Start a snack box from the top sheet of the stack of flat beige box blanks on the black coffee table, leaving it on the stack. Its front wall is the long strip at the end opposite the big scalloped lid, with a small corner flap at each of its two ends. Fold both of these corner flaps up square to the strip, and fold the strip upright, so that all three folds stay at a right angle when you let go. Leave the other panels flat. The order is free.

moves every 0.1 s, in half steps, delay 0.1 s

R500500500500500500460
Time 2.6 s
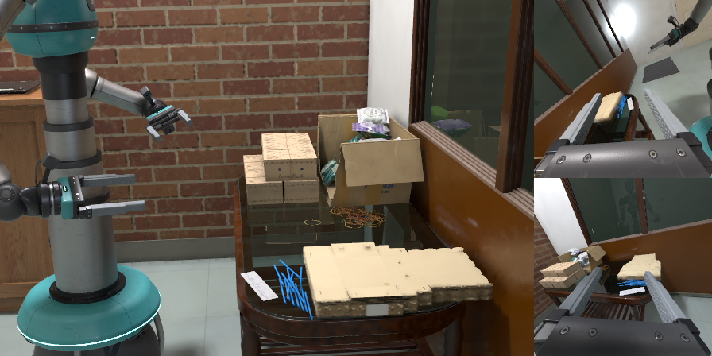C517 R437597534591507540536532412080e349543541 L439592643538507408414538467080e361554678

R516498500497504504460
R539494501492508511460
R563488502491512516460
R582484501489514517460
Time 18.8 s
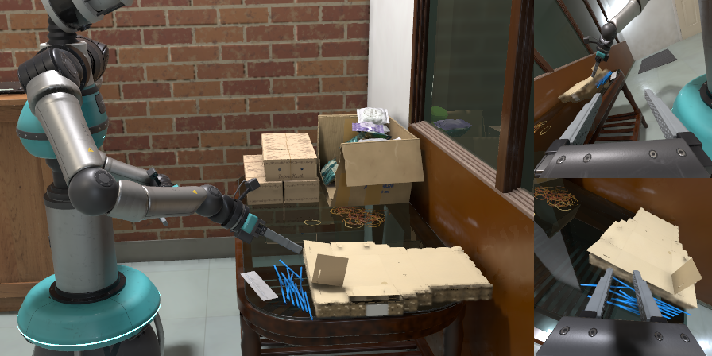C517 R514647577581556518535478409040e418592521 L439651643538507408414538467080e361612678

R507514551490480490500
R516516530491484491500
R514510513
hold
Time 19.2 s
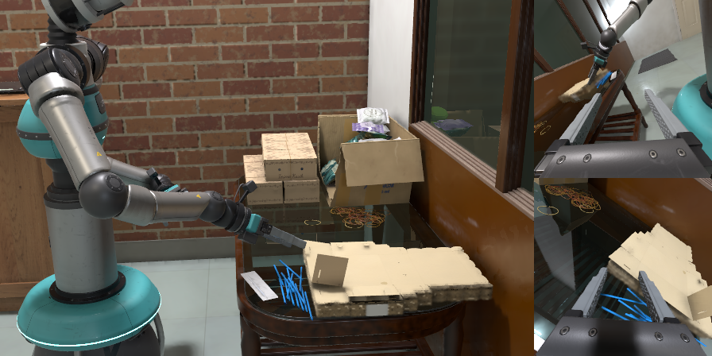C517 R516650587582551525545468417058e421596527 L439651643538507408414538467080e361612678

R499500498500500500500
hold
hold
hold
R514506501
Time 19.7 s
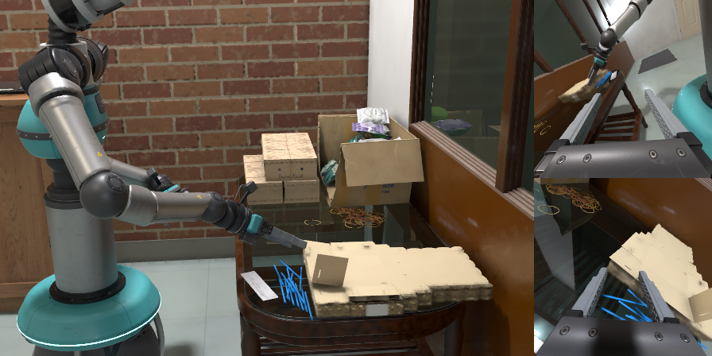C517 R516651587582551525545468417058e421596527 L439651643538507408414538467080e361612678

R529512503499498498500
R530512504
R523510501
R519506501
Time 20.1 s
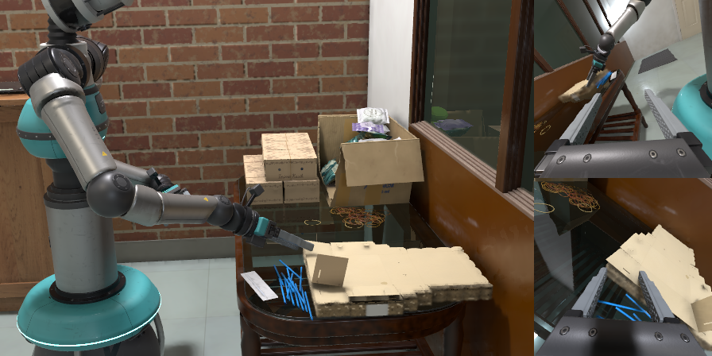C517 R521653587582551526546467417058e424597531 L439651643538507408414538467080e361612678

R512504500503502501500
R504502500509506504500
R503504501517512507500
R503504501522516506500
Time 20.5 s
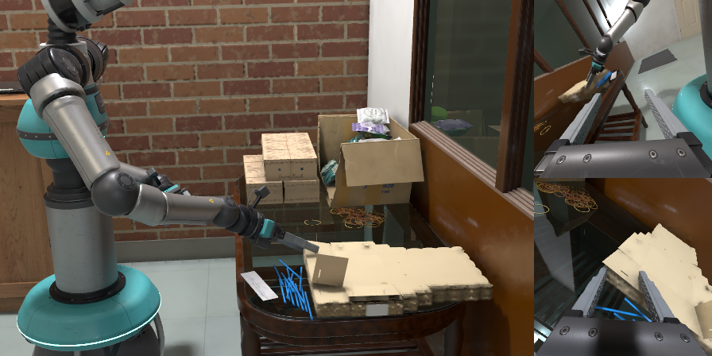C517 R523654587582551526545471416058e425597532 L439651643538507408414538467080e361612678

R501504502523518505500
R501502502523518505500
R502502499523516505500
R504500495523516505500
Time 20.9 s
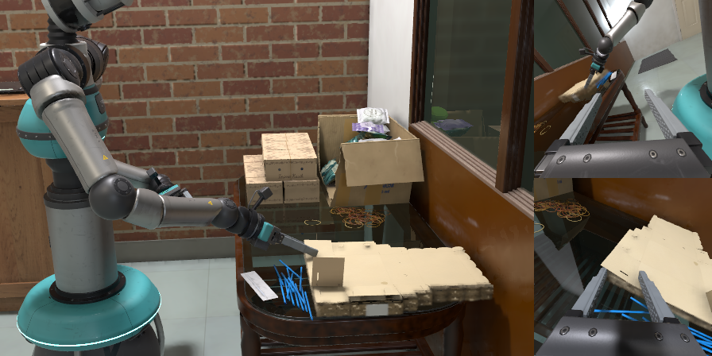C517 R523654587583551524535488407058e423600534 L439651643538507408414538467080e361612678

R507498492521516505492
R508498489514516504500
R507500487508516502485
R505502488503516501500
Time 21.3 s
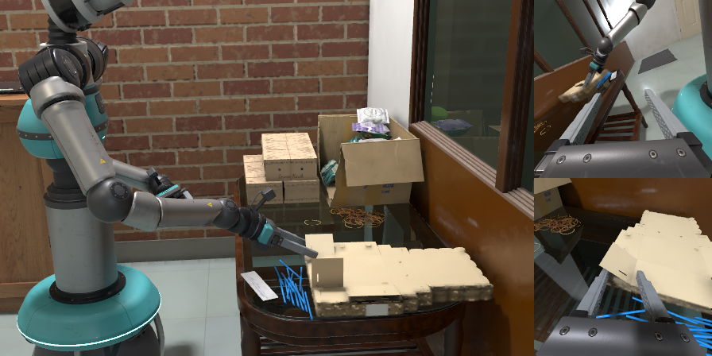C517 R524654586584550522524503403050e421602536 L439651643538507408414538467080e361612678

R504502486500518500484
R502502487498516501500e489518522
R501502486496516500483e491516521
R502500487495514498500e496510518
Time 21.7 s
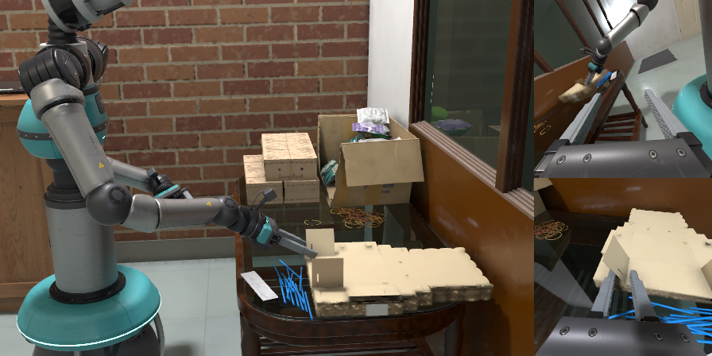C517 R525654583586550512511504401025e419605540 L439651643538507408414538467080e361612678

R501498490495510498500e498506513
R502498495496506500500
hold
hold
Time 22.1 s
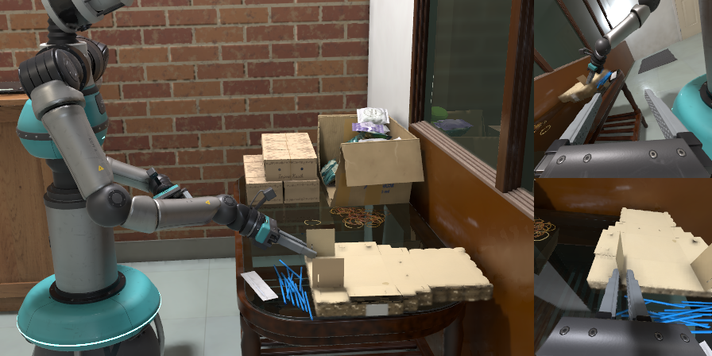C517 R525654581587550503503500400012e419607543 L439651643538507408414538467080e361612678

R500500500500500500487
hold
hold
hold
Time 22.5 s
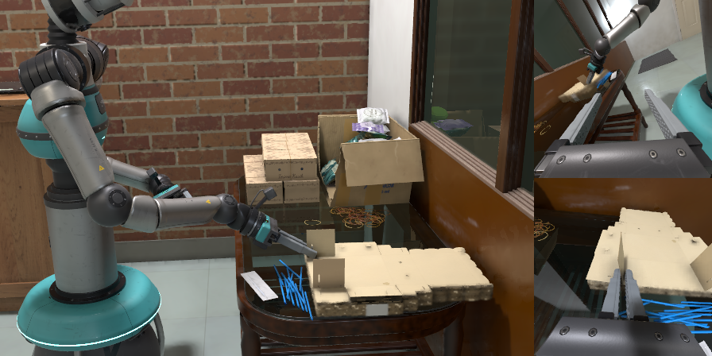C517 R526653581587550503503500400004e419607543 L439651643538507408414538467080e361612678

hold
hold
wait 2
R503494501500500512500
R503488501500500525500
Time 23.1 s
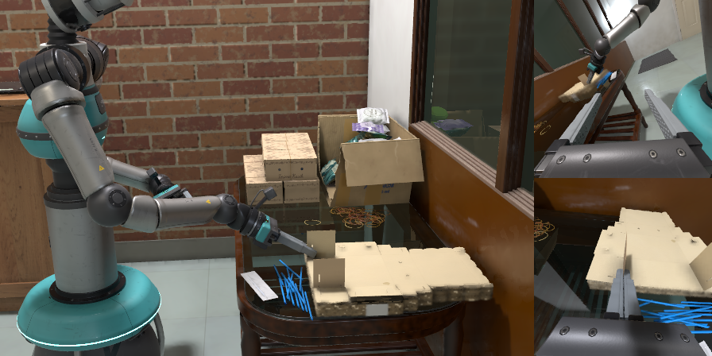C517 R526653581586551502503500400000e419607543 L439651643538507408414538467080e361612678

R504488500498500530500
R504488500498498530500
R504488500498498530500
R504488500498500530500
